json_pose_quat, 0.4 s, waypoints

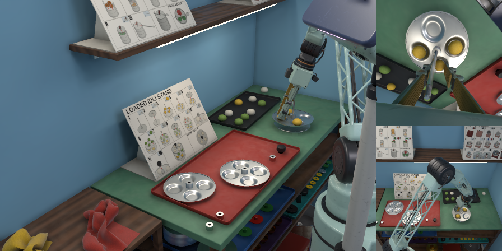R 494 -528 892, 29 14 -95, -44 90 0, 36. Camera -175 1226 1715, 51 -74 -43, -83 -56 -2
{"arm": {"position": [0.494, -0.528, 0.892], "rotation": [0.158, -0.225, 0.961, 0.037], "gripper": 0.036}}

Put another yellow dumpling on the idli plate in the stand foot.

{"arm": {"gripper": 0.052}}
